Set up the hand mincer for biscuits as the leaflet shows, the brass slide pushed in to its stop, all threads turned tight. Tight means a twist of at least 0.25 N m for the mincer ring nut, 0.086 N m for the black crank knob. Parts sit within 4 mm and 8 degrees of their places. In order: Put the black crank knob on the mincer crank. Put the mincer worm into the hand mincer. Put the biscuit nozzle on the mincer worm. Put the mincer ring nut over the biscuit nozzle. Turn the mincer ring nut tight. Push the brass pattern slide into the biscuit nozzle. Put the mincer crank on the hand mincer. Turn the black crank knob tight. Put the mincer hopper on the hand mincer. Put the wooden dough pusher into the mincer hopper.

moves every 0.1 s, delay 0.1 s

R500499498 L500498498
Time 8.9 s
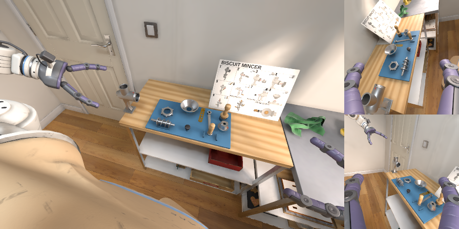C549 R569568275432507573572491568126t500426646i500574647e611586174 L438570345585550518502532405126t500575646i500426647e373519273 E534549

R500501498 L500501498
R500508499e503505498 L500508499e500510500
R500517499e504512497 L500516499e500520500
R500524499e504518495 L500523499e500526500
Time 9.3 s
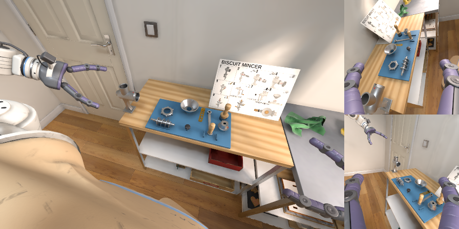C548 R569569275432507573572491569126t500426646i500574647e611584173 L438570345585550518502532405126t500575646i500426647e373518273 E534549

R500526498e502519495 L500526498e500525501
R500525498e502520496 L500525498e500525501
R500521498e502519498 L501521498e500524500
R500520499e503518498 L500519499e500523500
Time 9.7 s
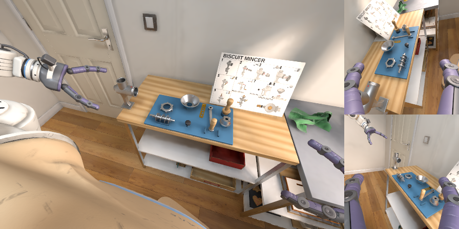C549 R569570274432507573572491569126t500426646i500574647e612582171 L438572345585550518502532405126t500575646i500426647e373519272 E534549

R500517499e504517499 L500516499e501521499
R500510499e505512499 L500509499e501517498
hold
hold
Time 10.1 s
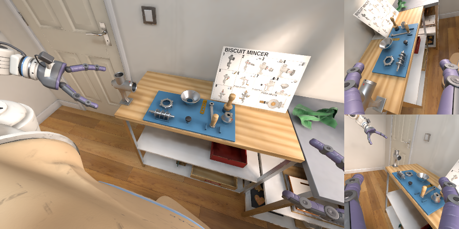C549 R568568274432507573572491568126t500426646i500574647e613581170 L437570344585550518502532405126t500575646i500426647e372519272 E534549

hold
R500500498
hold
L505503501500501499500t500488500i500512500
L515509506499504498500
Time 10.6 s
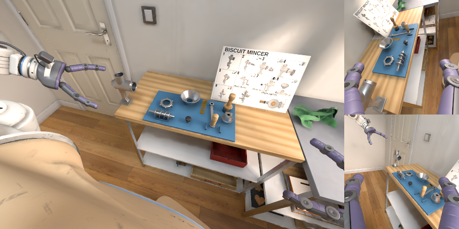C549 R568568274432507573572491569126t500426646i500574647e613581170 L437570344585550518502532405126t500575646i500426647e372520272 E534549

L527517513499507496500t500489500i500511500
L536524519498509495500t500493499i500510499
L543528521499511495500t500494500i500511500
L546530520501512497500t500495500i500511500
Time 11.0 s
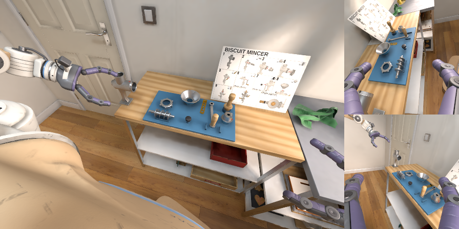C549 R568568274432507573572491568126t500426646i500574647e613581170 L447576349588546510495530405104t500561646i500440647e373525285 E534549

L546529518504512499500t500494500i500512500
L547528516507513502500t500493500i500512500
L547527515509514505500t500492500i500512500
L549527513512515508500t500492500i500512500
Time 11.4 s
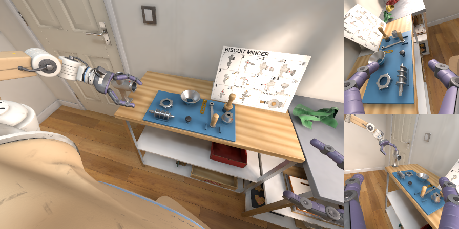C549 R568568274432507573572491568126t500426646i500574647e613581170 L466589357590544495478534409082t500553646i500454647e381534308 E534549

L550528511514516511500t500492500i500512500
L550526509516517515500t500492500i500505500
L551525506518518518500t500492500i500505500e556506541
L549522503518518521500t500489500
